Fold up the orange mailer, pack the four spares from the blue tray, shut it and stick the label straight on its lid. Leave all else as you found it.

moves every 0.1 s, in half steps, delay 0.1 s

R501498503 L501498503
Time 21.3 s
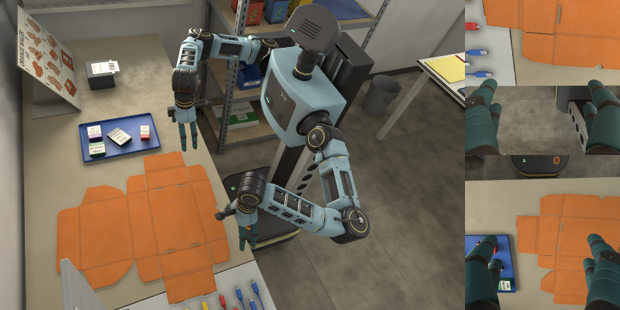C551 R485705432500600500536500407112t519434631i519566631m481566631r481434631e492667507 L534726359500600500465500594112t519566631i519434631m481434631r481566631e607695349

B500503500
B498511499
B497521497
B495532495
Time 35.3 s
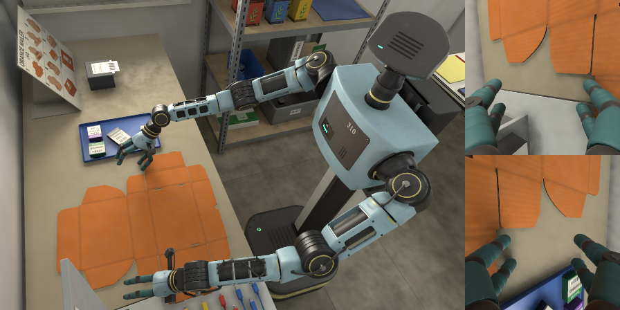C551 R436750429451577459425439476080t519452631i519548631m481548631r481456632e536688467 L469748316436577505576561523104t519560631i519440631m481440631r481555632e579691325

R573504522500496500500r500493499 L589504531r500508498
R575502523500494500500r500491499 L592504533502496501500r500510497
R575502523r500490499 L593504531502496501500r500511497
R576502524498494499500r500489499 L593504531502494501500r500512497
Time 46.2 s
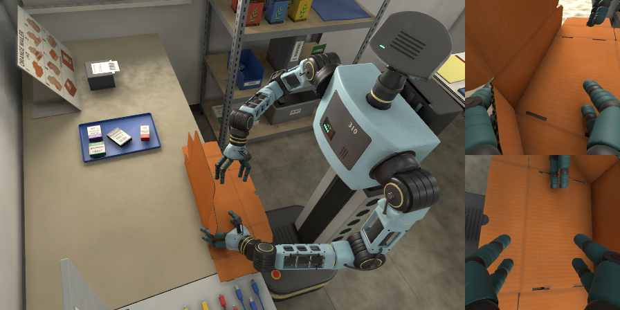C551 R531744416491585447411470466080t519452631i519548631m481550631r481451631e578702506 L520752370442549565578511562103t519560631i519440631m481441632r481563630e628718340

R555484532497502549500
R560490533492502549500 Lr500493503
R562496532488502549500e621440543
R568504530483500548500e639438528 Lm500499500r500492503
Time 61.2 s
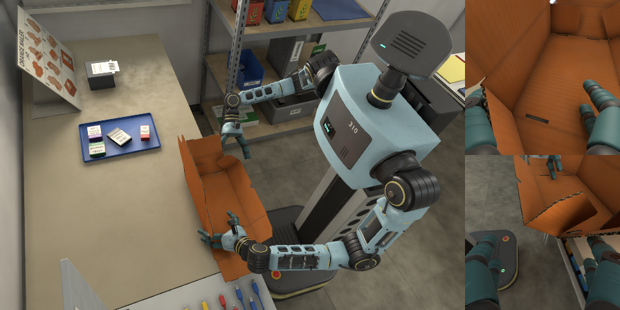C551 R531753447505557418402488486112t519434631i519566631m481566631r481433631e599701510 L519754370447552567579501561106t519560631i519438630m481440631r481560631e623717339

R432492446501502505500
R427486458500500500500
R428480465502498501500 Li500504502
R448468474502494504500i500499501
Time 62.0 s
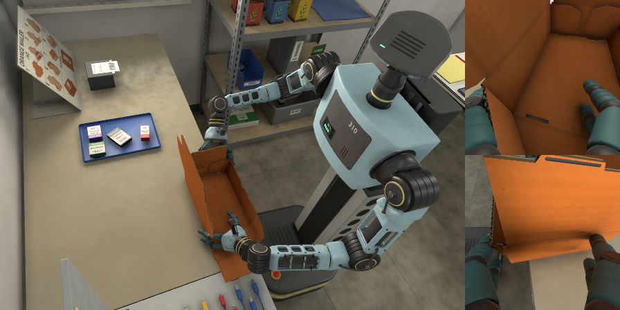C551 R514746434502561420404480482112t518432631i519568631m481566631r481433631e584705504 L519754370447552567579501561105t519560631i519439631m481440631r481561631e623717339

R512502475517490507500i500497501 Li500506501
R513506478528492507500t500502501i500495502
R511504481538496506500t500502501i500493503 L499518502
R509502484545498506500i500489505 Li500506502
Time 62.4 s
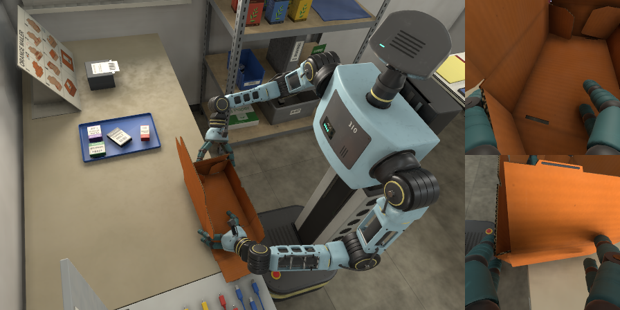C551 R515744431502567426405478478112t518434631i519574628m481566631r481433631e582704505 L519754370447552567579501562105t519560631i519439630m481440631r481560631e623717339

R509500484547498507500i500486506
R508500486549498508500t501501500i500483507 Li500507503
R506502485550498506500i500481508
R505504487550496506500t501500500i500479508
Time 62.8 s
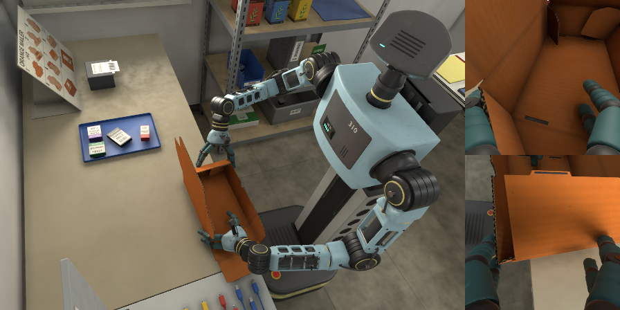C551 R515744430498583444405480475112t518435631i519576626m481566631r481433631e577702506 L519754370447552567579501562106t519560631i519438630m481440631r481559631e624717339

R507506488550496506500i500478508 Li500509503
R507510488551494504500i500476509 Li500510503
R507512488552494502500i500475509 Lr500482504
R509516489555494502500t499499500i500473509 Li500511503
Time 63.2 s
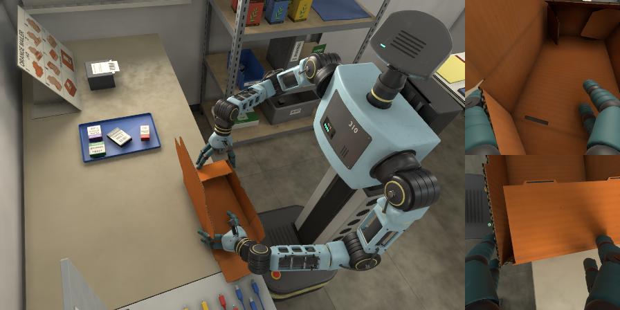C551 R515744430492594467406482472112t519435631i519574627m481566631r481433631e571701503 L519754370447552567579501562106t519560631i519437630m481440631r481559631e624717339

R509520489554494499500i500471510 L496516502492500509500
R508520491545494490500i500468510 L496516502491500511500i500512504
R506518494535496479500i500466510
R506520497526496471500i500464511 L496516502488500512500i500511503r500482503
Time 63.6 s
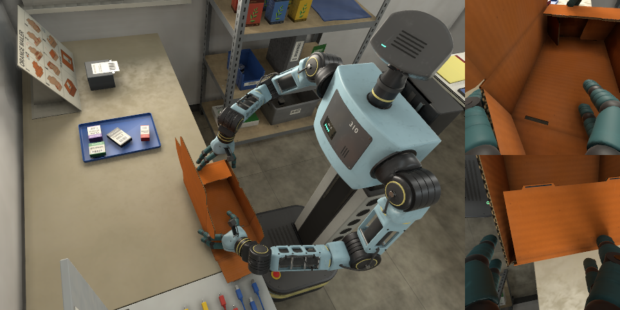C551 R516743430486599491406484470112t518434631i519575627m481566631r481433631e564702497 L519753370446551567579502562105t519560631i519439631m481440631r481560631e624717339

R506524497522498466500i500463511 L496514502488502512500
R506528497518496469500i500460511 Li500512503r500483503
Ri500458511 L496516502
R505532499i500456511
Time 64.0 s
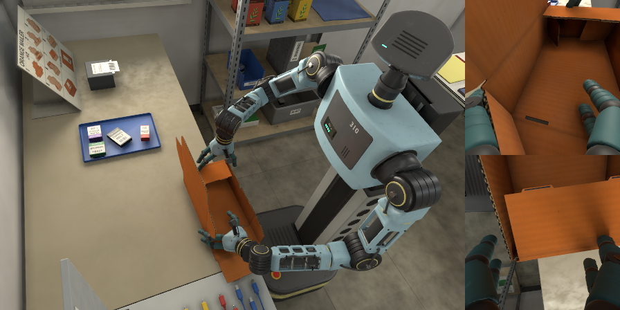C551 R516742430493600499405493471112t518434631i519576627m481566631r481433631e560703492 L519753370445550567579503562105t519560631i519439631m481440631r481560631e624717339

Ri500454511 Li500512503
Ri500452511
Ri500450510
R505534499505492480500i500449510 L495516501
R499534497491490481500i500448509 L494516499i500513503
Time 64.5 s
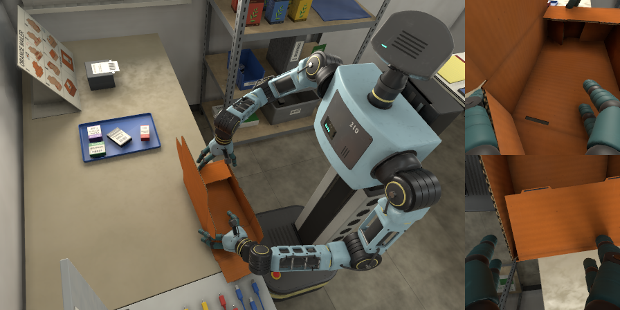C551 R516741430493600499404493471112t518434631i519574627m481566631r481433631e560703492 L519753370445550567579503562105t519560631i519439631m481440631r481560631e624717339

R496534495478486482500i500448509 L490518497r500483503
R494534494468484484500i500449508 L490518494i500512502
R495532493465484484500i500451507 L490518494
R495530488464484486500 Li500509502
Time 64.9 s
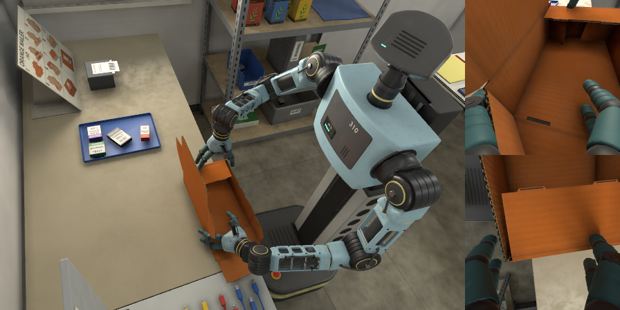C551 R514742429493598482406488469112t518434631i519567631m481566631r481433631e563703496 L518753369445550567579504562100t519560631i519443632m481440631r481562630e623717339

R493526489464484486500 Li500507502r500480504
R492524490463486488500 Li500505502r500479505
R491522495463488488500i500463503 Li500503501r500478505
R493520500462492485500i500470502 L496518495i500502501r500477505
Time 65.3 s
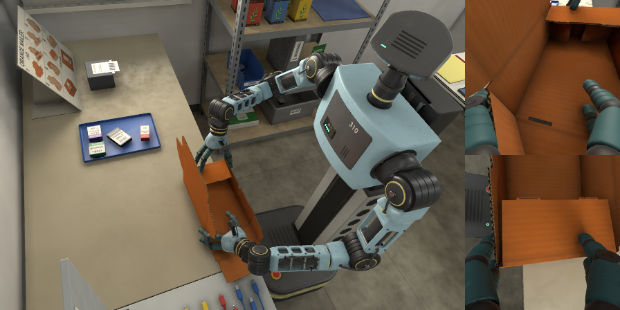C551 R512742427497590456408480465103t518432631i519551636m481566631r481433631e570703501 L518753369445550567578504562098t519560631i519445633m481440631r481564630e623717339

R494518503461494484500t500503500i500476501 Li500501501r500476505
R494516506461496484500t500504501i500482501r500501500 Li500499500r500475504
R493514505459498483500i500488501 Lr500474504
R493512505458498485500i500495501 Li500499499
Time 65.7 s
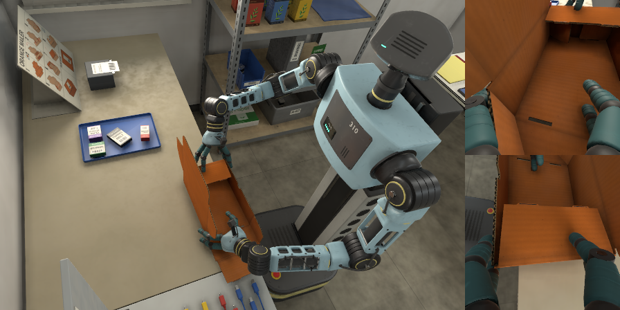C551 R512743427503578438408478467093t519433630i519542637m481567631r481432630e573703502 L518753369445550567579504562100t519560631i519444632m481440631r481564630e623717339

R493508505466498487500t500503501i500502500r500502501 L496518495490500508500r500473504
R494506503479500492500i500508499m500499500r500503501 Li500499500
R496506500i500513498r500504502 Lr500473504
Ri500517497 Lr500472504
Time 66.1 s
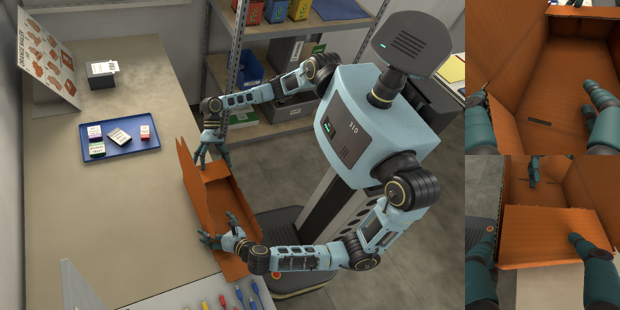C551 R511743428508566425407477471093t519434631i519544637m481567631r481432630e575705501 L518753369445550567579504561103t519560631i519441631m481440631r481563630e623717339

Rt500502502i500517496r500504502 Li500501500
Rt500502501i500516495 Li500501500r500472504
Ri500514495 Lr500471504
Ri500511495r500504501
